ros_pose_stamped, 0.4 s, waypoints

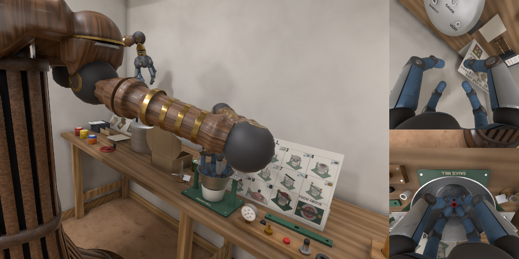R 538 -290 880, 0 0 -100, 53 85 0, 14, tips 0 -18 178, 18 0 178, 0 16 178, -17 0 178. L 607 546 1229, 29 17 -94, -93 -17 -32, 69, tips 0 45 179, 45 0 179, 0 -44 179, -44 0 178. Base. Camera -72 -902 1304, 60 76 -25, 80 -60 8
right_pose: {position: {x: 0.5376, y: -0.2903, z: 0.8798}, orientation: {x: 0.277, y: 0.961, z: 0.001, w: 0.001}}
right_gripper: {position: 0.0144}
right_thumb: {thumb_x: 0.0000, thumb_y: -0.0176, thumb_z: 0.1784}
right_index: {index_x: 0.0175, index_y: 0.0001, index_z: 0.1784}
right_middle: {middle_x: 0.0002, middle_y: 0.0164, middle_z: 0.1781}
right_ring: {ring_x: -0.0165, ring_y: -0.0001, ring_z: 0.1781}
left_pose: {position: {x: 0.6068, y: 0.5458, z: 1.2290}, orientation: {x: -0.764, y: 0.622, z: -0.061, w: 0.161}}
left_gripper: {position: 0.0694}
left_thumb: {thumb_x: 0.0000, thumb_y: 0.0445, thumb_z: 0.1788}
left_index: {index_x: 0.0446, index_y: 0.0000, index_z: 0.1785}
left_middle: {middle_x: -0.0001, middle_y: -0.0445, middle_z: 0.1786}
left_ring: {ring_x: -0.0441, ring_y: -0.0003, ring_z: 0.1785}
base: {forward: 0.0000, left: 0.0000, turn_left: 0.000}

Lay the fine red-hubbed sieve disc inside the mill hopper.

right_pose: {position: {x: 0.5382, y: -0.2911, z: 0.8783}, orientation: {x: 0.277, y: 0.961, z: 0.002, w: 0.001}}
right_gripper: {position: 0.0197}
right_thumb: {thumb_x: 0.0000, thumb_y: -0.0205, thumb_z: 0.1779}
right_index: {index_x: 0.0207, index_y: -0.0003, index_z: 0.1780}
right_middle: {middle_x: -0.0003, middle_y: 0.0198, middle_z: 0.1780}
right_ring: {ring_x: -0.0199, ring_y: -0.0003, ring_z: 0.1779}
left_pose: {position: {x: 0.6073, y: 0.5456, z: 1.2289}, orientation: {x: -0.764, y: 0.622, z: -0.061, w: 0.161}}
left_gripper: {position: 0.0693}
left_thumb: {thumb_x: 0.0000, thumb_y: 0.0445, thumb_z: 0.1793}
left_index: {index_x: 0.0448, index_y: 0.0000, index_z: 0.1783}
left_middle: {middle_x: -0.0001, middle_y: -0.0447, middle_z: 0.1784}
left_ring: {ring_x: -0.0444, ring_y: -0.0003, ring_z: 0.1786}
base: {forward: 0.0000, left: -0.0002, turn_left: 0.000}
